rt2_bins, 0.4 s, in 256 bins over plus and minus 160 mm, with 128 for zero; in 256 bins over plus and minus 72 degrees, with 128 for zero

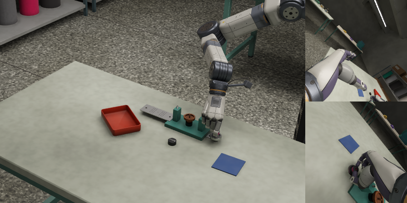R 459 -430 35, -1 0 -100, 100 -1 -1, 8, tips 18 30 107, 18 62 108, 6 45 63, -10 42 56, -22 42 51. L 634 83 284, -8 -100 0, -99 8 -7, 96, tips 15 12 123, 21 -106 124, 4 -106 125, -13 -107 122, -28 -104 102. Base. Camera 1983 -362 1082, -84 -17 -52, -22 97 4

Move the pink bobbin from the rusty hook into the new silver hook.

0 128 128 125 128 128 128 255 128 128 128 128 128 128 128 128 128 128 128 128 128 128 128 128 128 128 128 128 128 0 128 128 128 128 128 128 128 128 128 128 128 128 128 128 128 128 128 128
